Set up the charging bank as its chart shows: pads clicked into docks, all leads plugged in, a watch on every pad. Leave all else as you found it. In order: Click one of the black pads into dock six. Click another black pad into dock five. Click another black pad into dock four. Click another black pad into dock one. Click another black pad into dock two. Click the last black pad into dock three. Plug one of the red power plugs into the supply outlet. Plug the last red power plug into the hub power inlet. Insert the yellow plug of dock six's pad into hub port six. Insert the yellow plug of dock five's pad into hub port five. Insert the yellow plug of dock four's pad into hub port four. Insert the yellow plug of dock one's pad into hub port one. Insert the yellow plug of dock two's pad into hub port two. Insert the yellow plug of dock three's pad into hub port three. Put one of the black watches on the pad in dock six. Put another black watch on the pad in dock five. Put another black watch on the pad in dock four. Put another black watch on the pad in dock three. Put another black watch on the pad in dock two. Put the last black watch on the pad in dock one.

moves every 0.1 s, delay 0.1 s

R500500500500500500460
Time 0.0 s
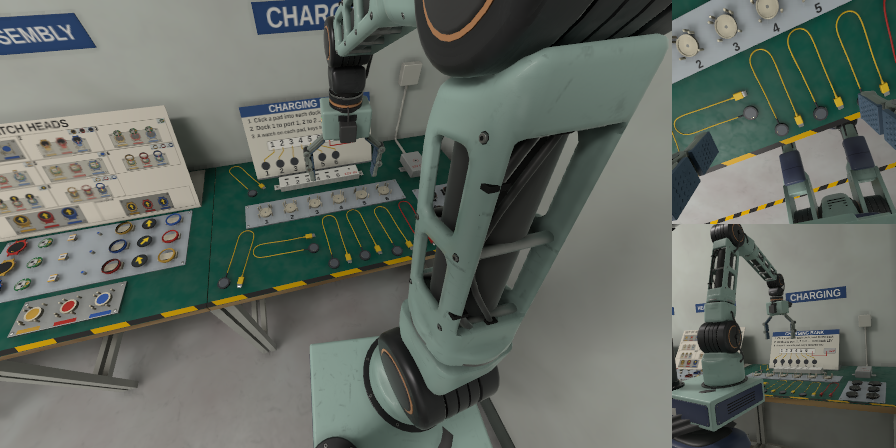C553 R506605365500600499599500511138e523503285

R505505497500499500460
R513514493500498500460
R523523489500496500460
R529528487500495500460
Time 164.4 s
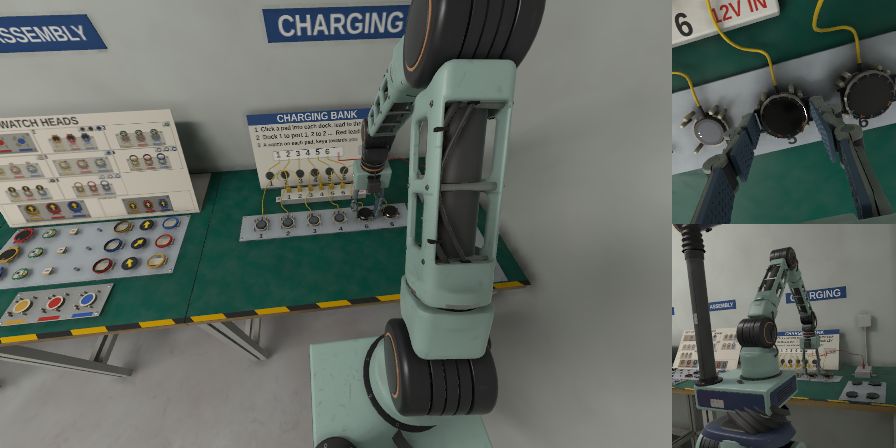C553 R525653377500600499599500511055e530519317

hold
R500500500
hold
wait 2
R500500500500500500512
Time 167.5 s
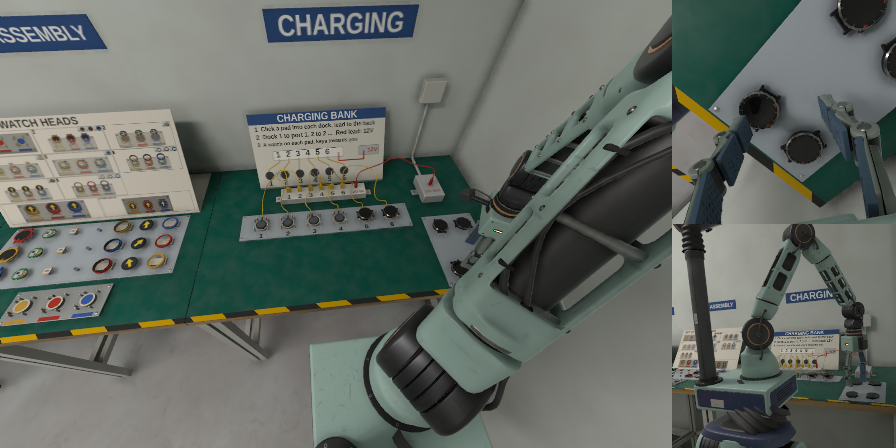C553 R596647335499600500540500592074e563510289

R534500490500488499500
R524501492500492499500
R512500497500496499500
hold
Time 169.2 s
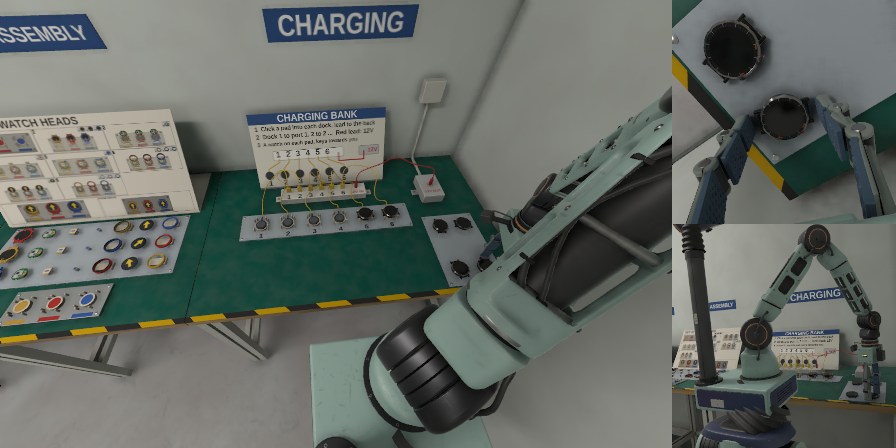C553 R609657331500600500524500597068e576517291

R500500500500500500460
R500500500500500500460
R500500500500500500460
R500500500500500500490
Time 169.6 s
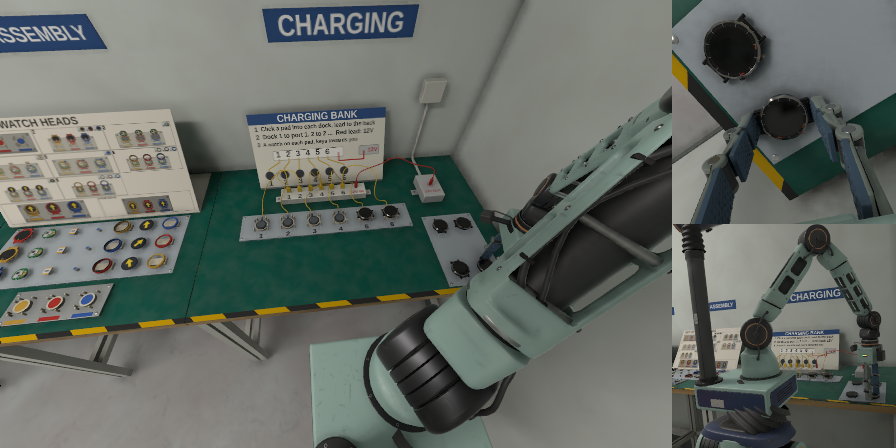C553 R609657331500600500524500597056e576517291

R500500500500500500490
R500493500500500500490
R499481500
R491474501500502500500
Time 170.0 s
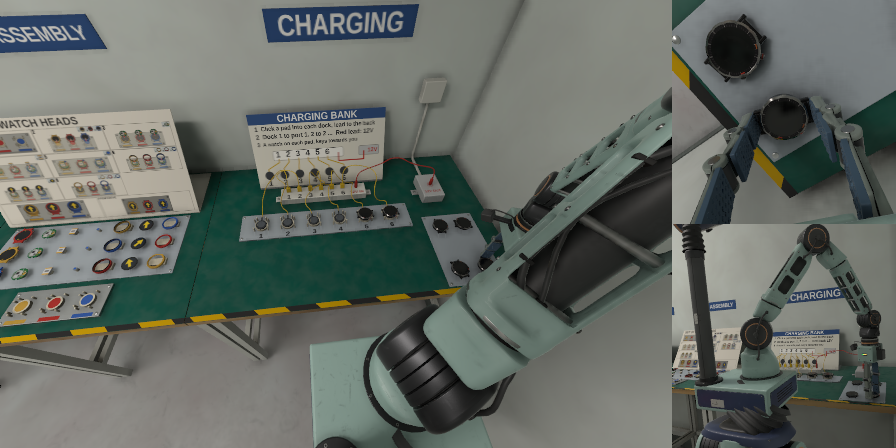C553 R609655331500600500524500597055e575516290

R476476504500506500500
R463484507499510500500
R455493508499513501500
R451499509500514501500
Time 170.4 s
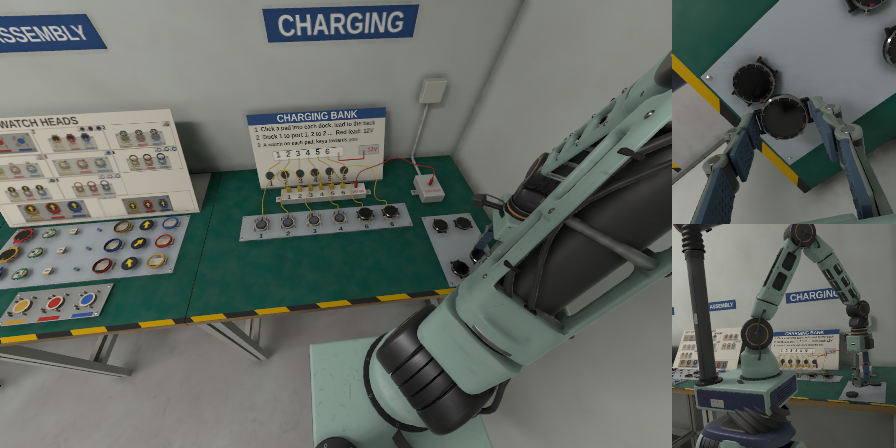C553 R597646333501600500535500594055e565510287

R451501509500514501500
R450501508500514501500
R449501509500514501500
R450501509501513501500
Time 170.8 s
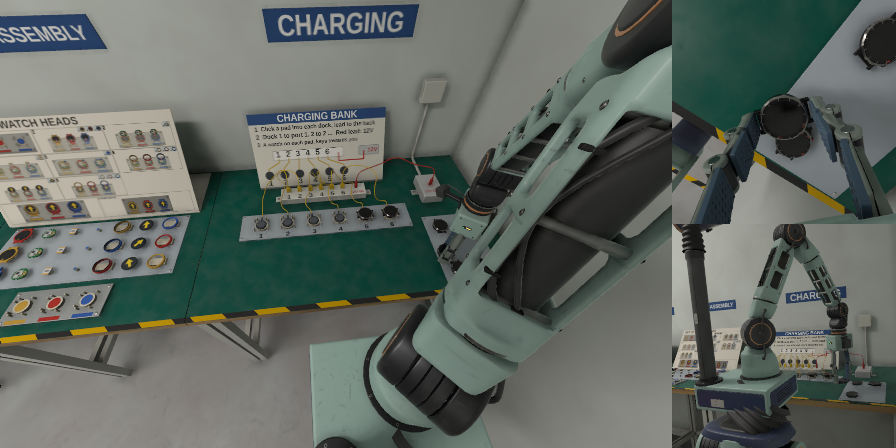C553 R575646337501600500554500584055e554507289

R450501509501514501500
R450501508500514501500
R450501509500514501500
R450500509500514501500
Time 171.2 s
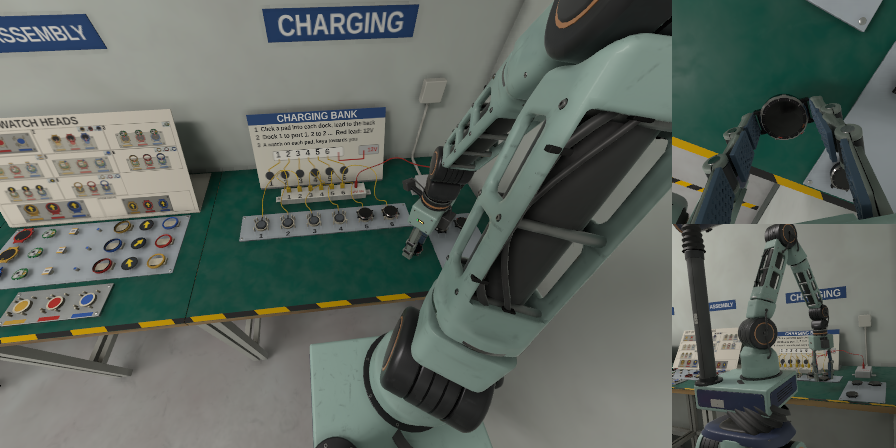C553 R553647341501600500570500571055e545505291

R450500509500514501500
R450501509500514501500
R450501510500515501500
R451501513500515501500
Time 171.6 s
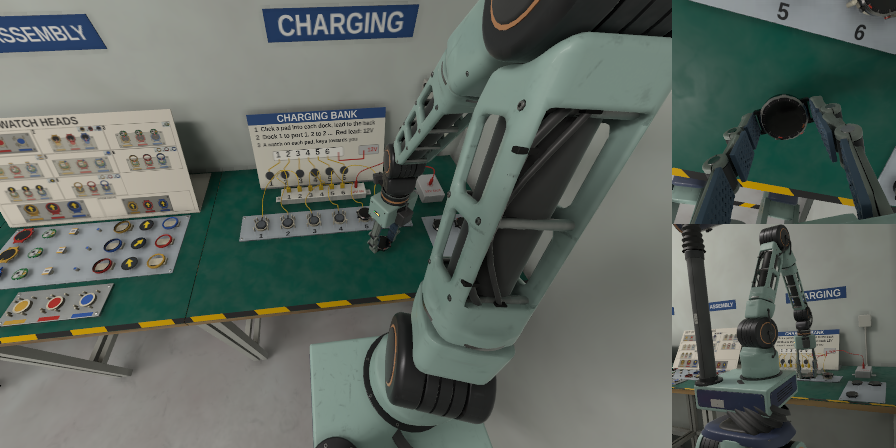C553 R531647345501600500584499554055e536506294

R454502518500515501500
R460502527501516501500
R466502535501516501500
R474502540500515501500
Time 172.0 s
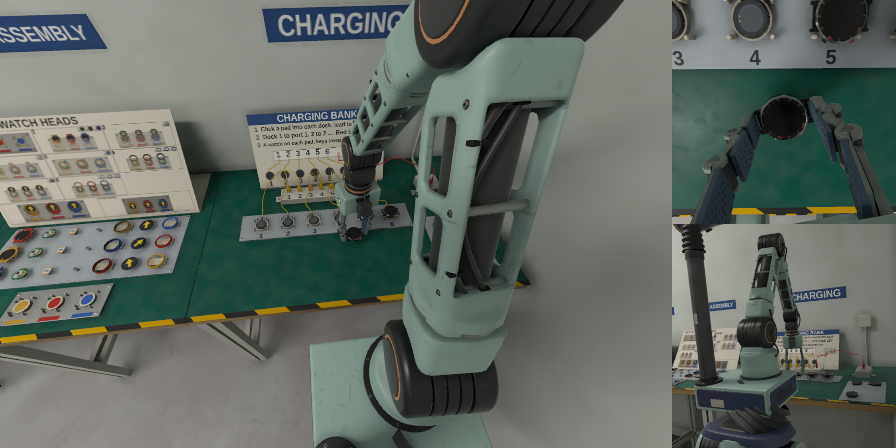C553 R513648355501600500594499533055e528509301

R480502543500514501500
R486502539501512501500
R491502529501508500500
R496501517501505500500
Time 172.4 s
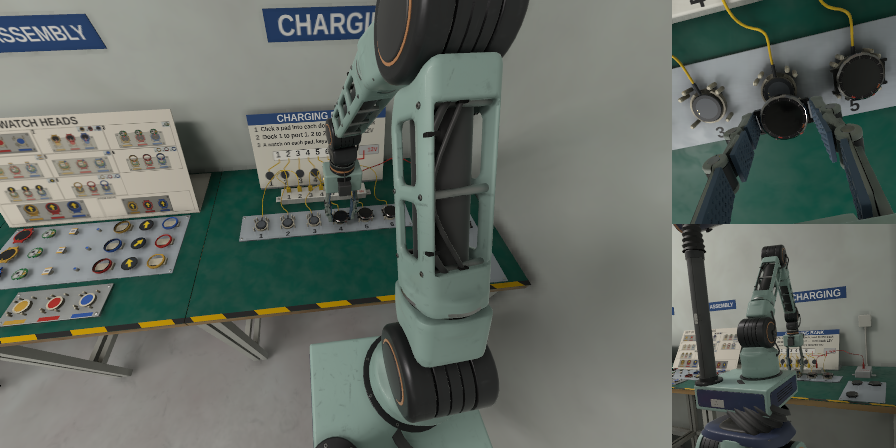C553 R504649372500600499599500514055e522516312

R498500507
hold
hold
hold
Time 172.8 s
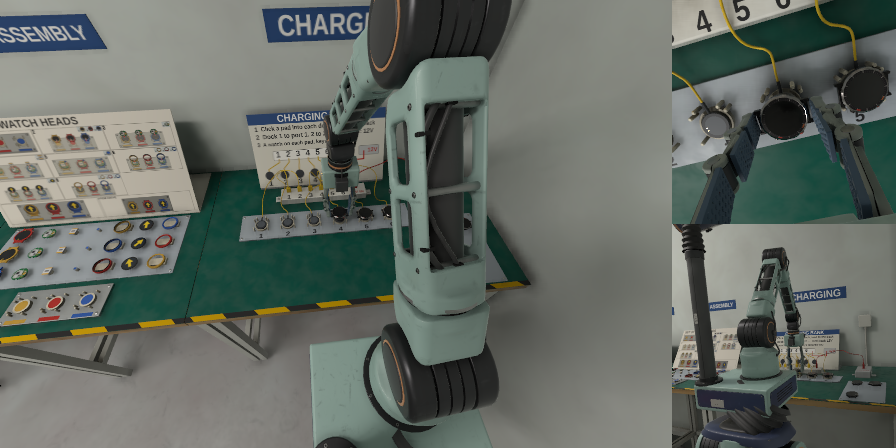C553 R504649375500600500599500511055e521518315

R501505501
R501511501
R501512500
R500509499
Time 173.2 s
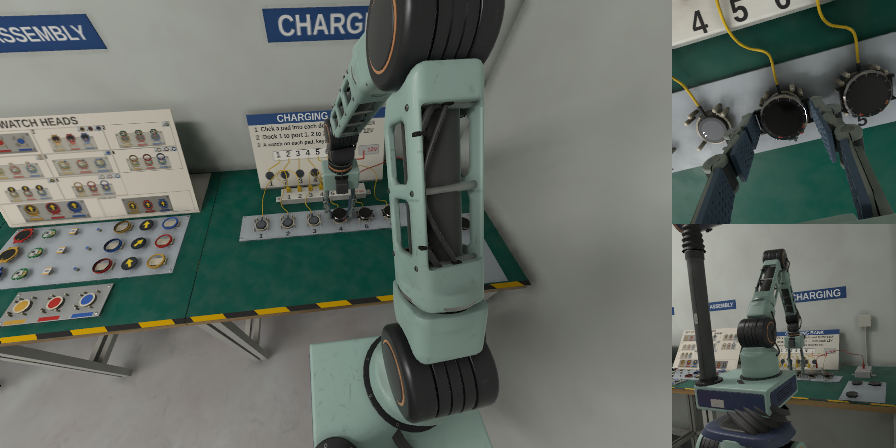C553 R504652375500600500599500511055e521519316

R500504500
hold
hold
R500501500500500500512
hold
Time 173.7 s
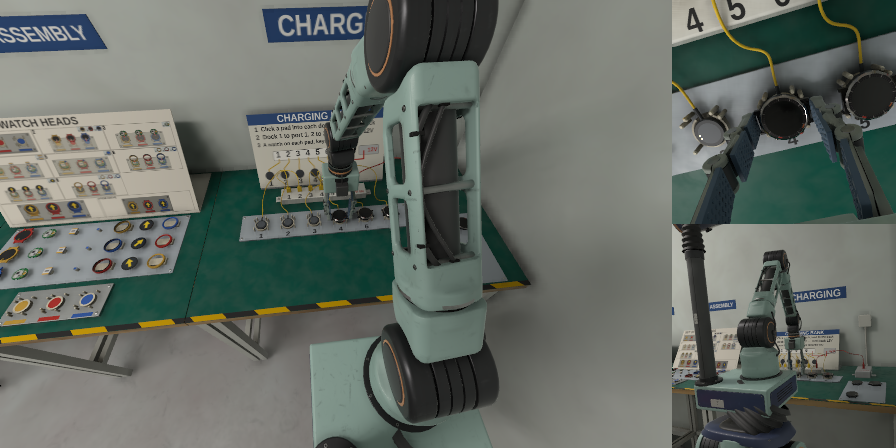C553 R504653375500600500599500511055e521520317

hold
hold
R500500500
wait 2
R500486499
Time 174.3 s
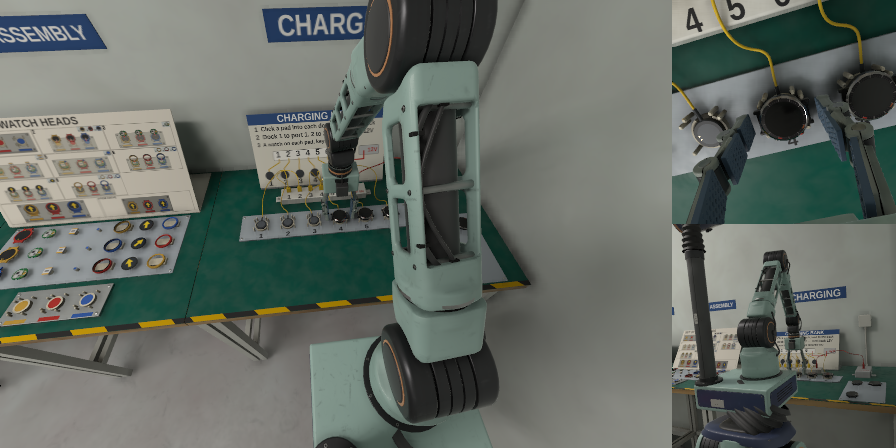C553 R504654375500600500599500511068e521520317

R501474495500499500506
R507476481500492500500
R515487467500485500500
R522498461500480500500
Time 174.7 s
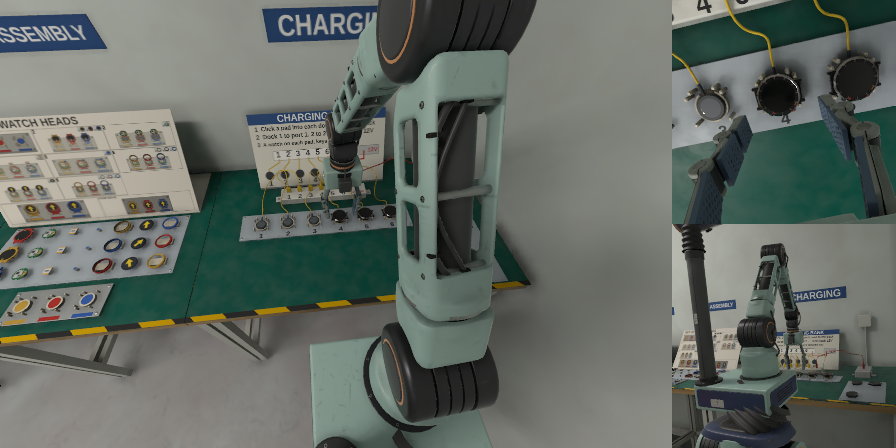C553 R506645369500600500598500519074e523515311

R528504460499476500500
R538506471499473500500
R547505484500472500500
R551503497499474499500
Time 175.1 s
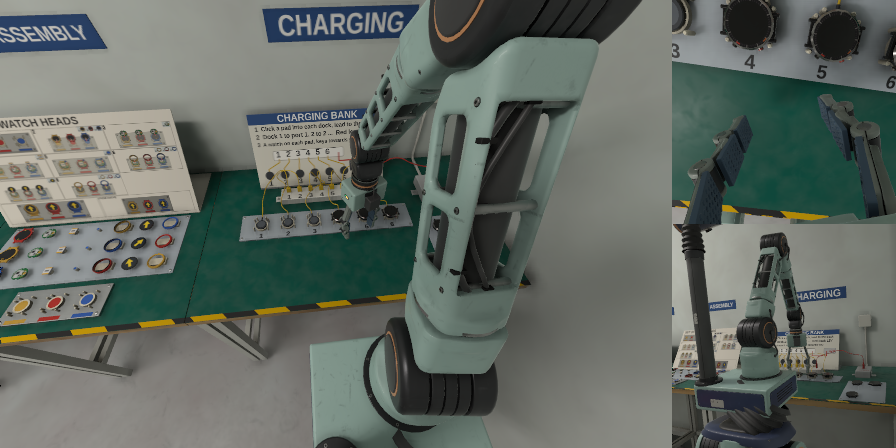C553 R520647355500600500584500554074e531509301

R552501506499476499500
R552501511499477499500
R552501512500477499500
R552500513500477499500
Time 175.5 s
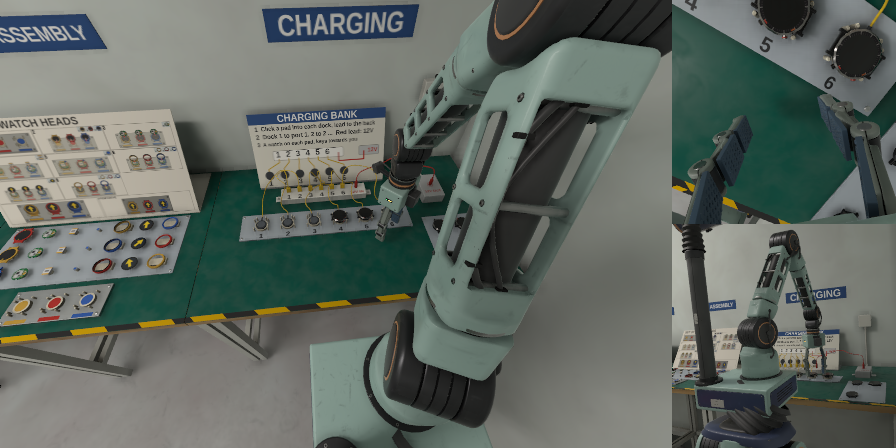C553 R543647358500600500559500580074e542510301

R552500513500477499500
R551500512500477500500
R551500512500478500500
R550500512501478499500
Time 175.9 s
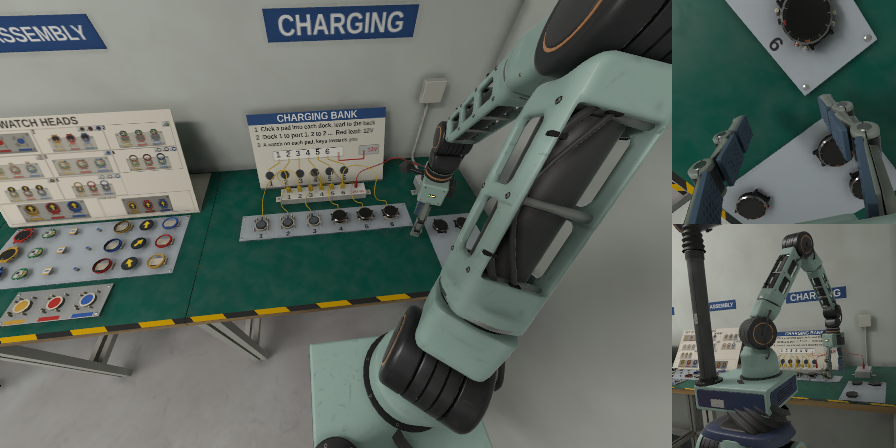C553 R565647363499600499528501596074e555514303

R546501511501480499500
R537501508500484499500
R527500506500488499500
R513500504
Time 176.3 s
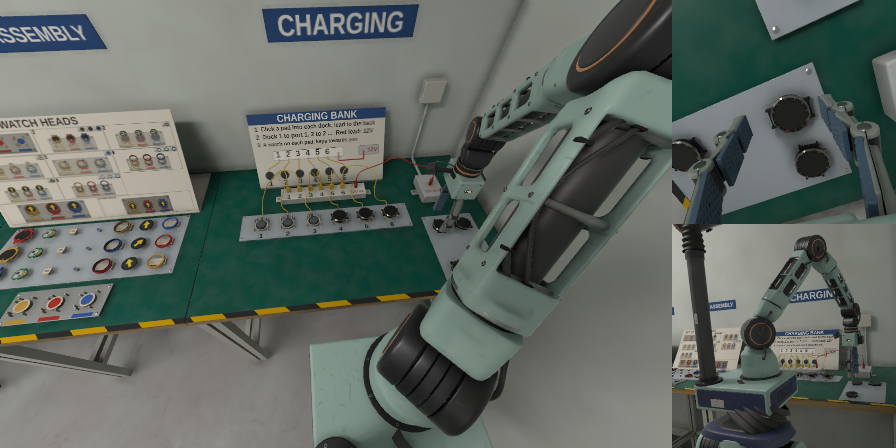C553 R583648367500600499501501600074e566519304

R504500501
hold
hold
R500508500500499500494
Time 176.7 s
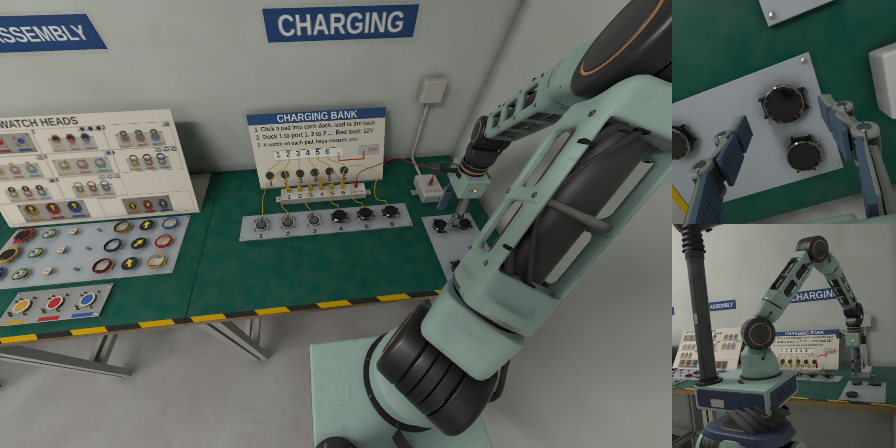C553 R586648368500600500498500600074e568520304

R500517500
R500519500
R500515500
R500512500
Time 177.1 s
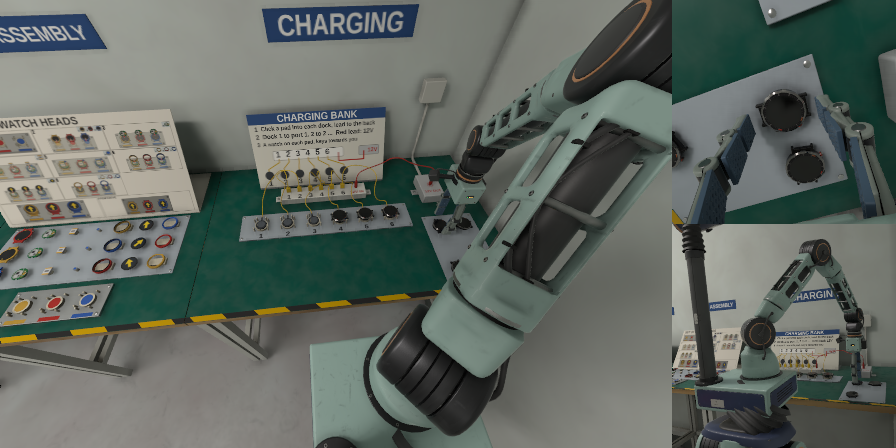C553 R586654368500600500497500600068e570522307

R500510500
R500505500
hold
hold
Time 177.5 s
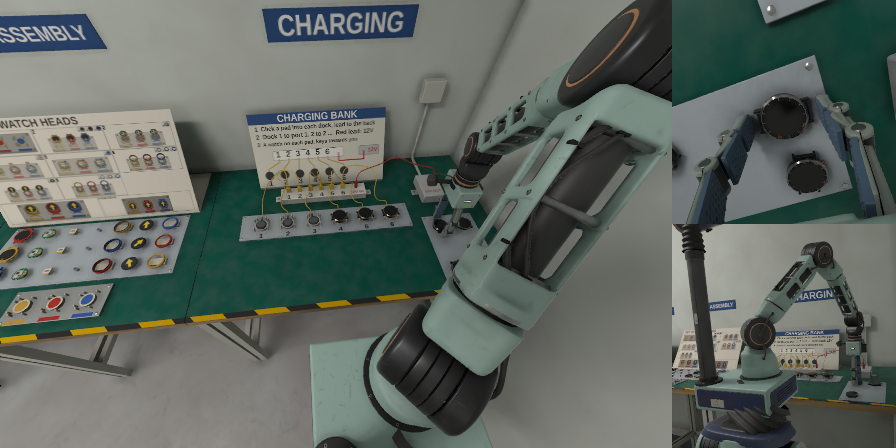C553 R586657368500600500497500600068e571524309

R500500500500500500460
R500500500500500500460
R500500500500500500460
R500500500500500500460
R500500500500500500490
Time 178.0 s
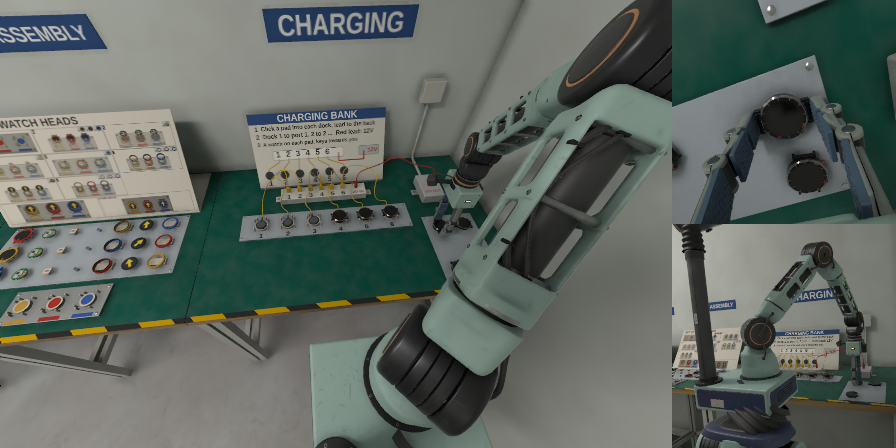C553 R586657368500600500497500600056e570524309

R500500500500500500490
R500498500500500500490
R499487500
R497475500500502500500
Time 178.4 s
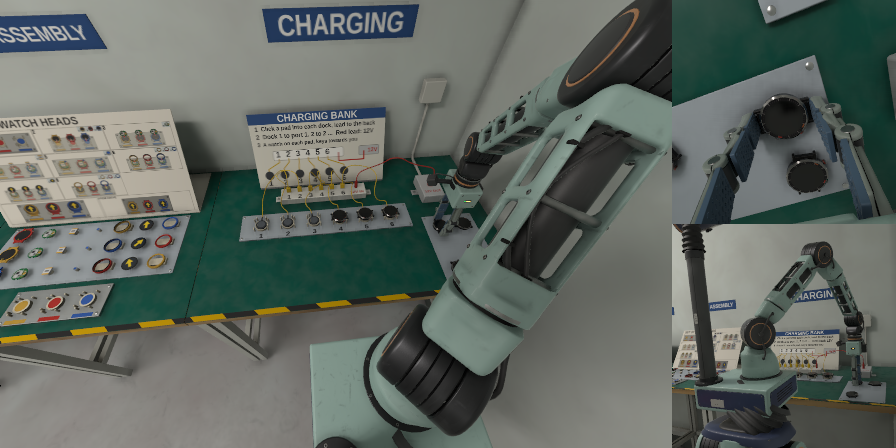C553 R586657368500600500497500600055e570524309

R484474497500506500500
R468480495500511500500
R456489493500515500500
R451497492500518500500
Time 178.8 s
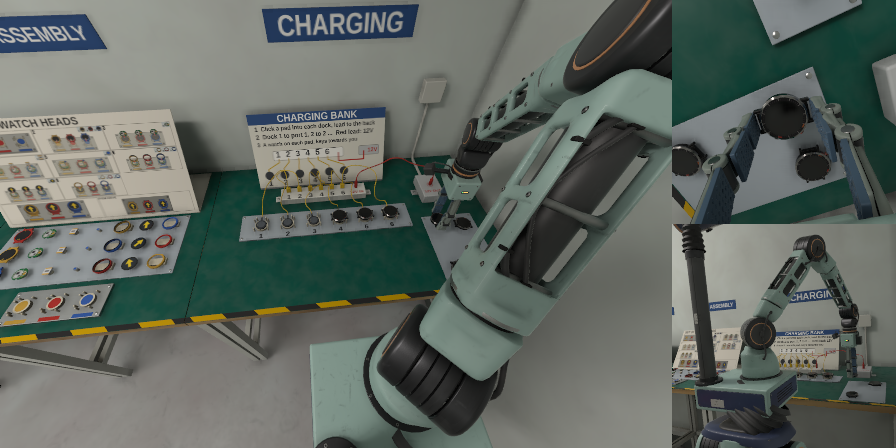C553 R578647367500600501506499600055e563517304

R450501492500518501500
R450500491499518501500
R449500491499519501500
R449501492500518501500
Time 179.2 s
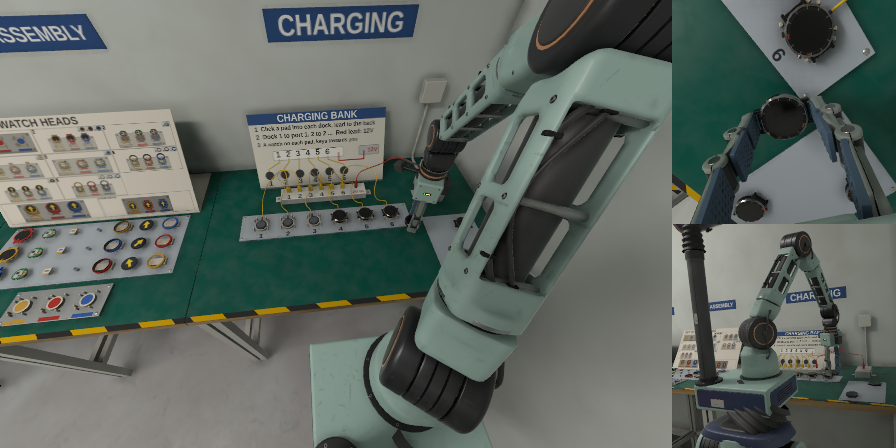C553 R557646363501600500533500594055e551513303

R450501492500518501500
R451501492500518501500
R449501492500518501500
R450501492500518501500
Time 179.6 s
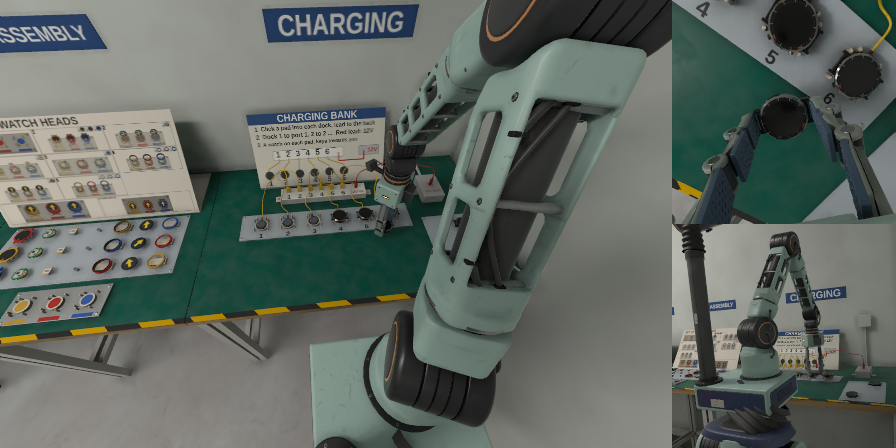C553 R535647359500600500558500581055e540510303

R449500491500519501500
R450500491500518501500
R450501493500518501500
R450502497499519501500
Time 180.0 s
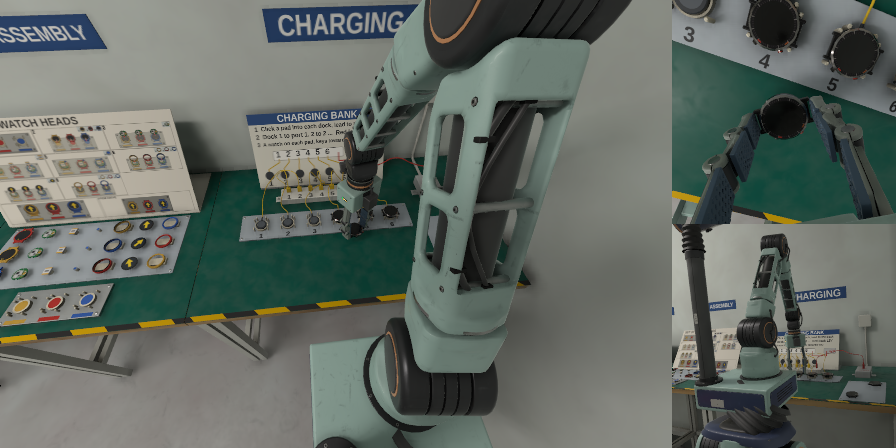C553 R513647356500600501578499562055e529509302

R451502507499522501500
R456502518500523500500
R464503529500522500500
R473503535501519501500
